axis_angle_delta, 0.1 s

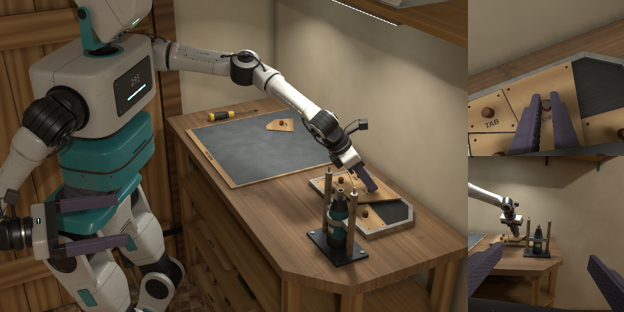R 264 -366 248, 81 58 -7, 58 -81 -6, 128. L 745 221 50, 52 26 -81, 44 -90 0, 15. Camera 802 -1203 925, -27 83 -49, 95 30 -3

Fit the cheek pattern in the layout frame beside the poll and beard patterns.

right position: 0.0 0.0 0.0; rotation: -0.09 -0.03 1.00 0.1
left position: 0.0 0.0 -0.3; rotation: -0.54 -0.84 0.08 0.1; gripper: 0.0
